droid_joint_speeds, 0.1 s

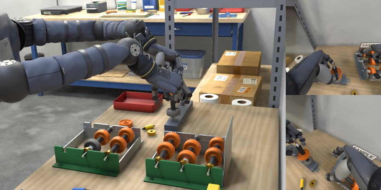R joints 88 30 -85 79 73 -53 58, 681 -51 142, -3 40 -91, 100 7 0, 64, tips 14 7 124, 24 86 126, 7 86 125, -10 40 66, -21 39 60. L joints 84 37 -78 93 55 -59 85, 670 81 167, 15 -50 -85, -97 -23 -4, 18, tips 15 -24 125, 15 -70 126, 6 -43 75, -10 -40 66, -21 -39 60. Torso joints 627. Base. Camera 805 -1070 523, -19 92 -33, 98 18 -4

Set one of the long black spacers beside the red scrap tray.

[0.00, 0.00, 0.00, 0.00, 0.00, 0.00, 0.00, 0.34, 0.000, 0.000, 0.000, 0.000, 0.000, 0.000, 0.000, 0.000, 0.000, 0.000, 0.000, 0.000, 0.000, 0.000, 0.000, -0.03, 0.03, 0.02, 0.01, 0.03, 0.04, 0.00, 0.84, 0.001, -0.032, 0.000, 0.002, 0.032, 0.000, 0.000, 0.000, 0.000, 0.000, 0.000, 0.000, 0.000, 0.000, 0.000, 0.000, 0.000, 0.000, 0.00]
